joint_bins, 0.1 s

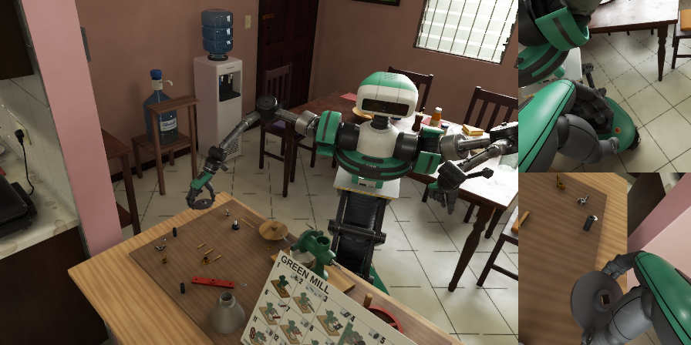R joints 64 111 -83 93 94 -30 28, 364 -657 67, 8 16 -98, 78 -63 -4, 83, tips 15 -1 124, 24 97 125, 6 98 125, -10 43 56, -22 42 51. L joints 149 44 -134 100 144 -116 -120, 356 267 296, -4 29 -96, 98 20 3, 26, tips 15 -26 125, 24 -67 125, 6 -67 125, -10 -40 66, -21 -39 59. Torso joints 247. Base. Camera 1529 -36 1026, -81 -26 -52, -33 94 4

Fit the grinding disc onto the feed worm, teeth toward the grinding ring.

128 128 128 128 128 128 128 181 128 128 128 128 128 128 128 128 128 128 128 128 128 128 128 128 128 128 128 128 128 128 70 128 128 128 128 128 128 128 128 128 128 128 128 128 128 128 128 128 128 128
